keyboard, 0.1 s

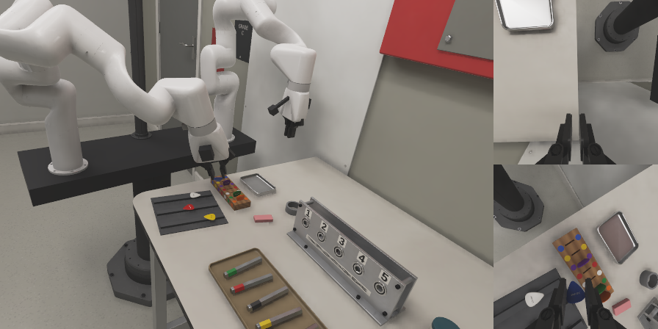R -38 451 808, 29 94 21, 96 -28 -4, 25. L 205 398 1062, 0 100 0, -51 0 86, 10. Camera 537, 5 46 88, 99 -11 0

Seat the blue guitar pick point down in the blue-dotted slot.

R> d1 w10 k3 q2 x8
